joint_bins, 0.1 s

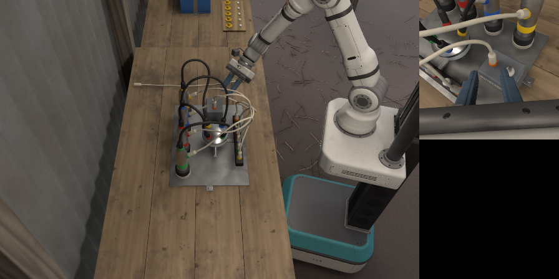R joints 17 30 120 78 48 -135, 582 8 979, 40 64 -66, 82 -57 -6, 32. Torso joints 531. Base. Camera 332 1122 2057, 18 -61 -77, -96 -28 0

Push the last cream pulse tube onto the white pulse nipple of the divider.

128 120 127 105 125 154 73 128 128 128 128
